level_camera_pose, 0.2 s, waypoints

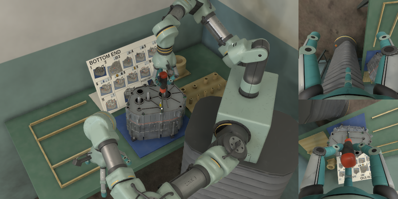R 61 925 1047, 0 100 0, -96 0 28, 27, tips 0 -23 146, 19 11 146, -18 11 146. L -140 983 646, 0 100 1, -85 0 52, 142, tips 0 82 146, 71 -41 147, -71 -41 147. Base. Camera 1295, 0 70 71, 100 0 0
R515731512500600500404500528027t500500500i500500500m500500500 L465746412500600501415500552142t500500500i500500500m500500500 B500500500

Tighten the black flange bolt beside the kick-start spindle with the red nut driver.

R515731512500600500441500581013t500509497i487493495m513493494
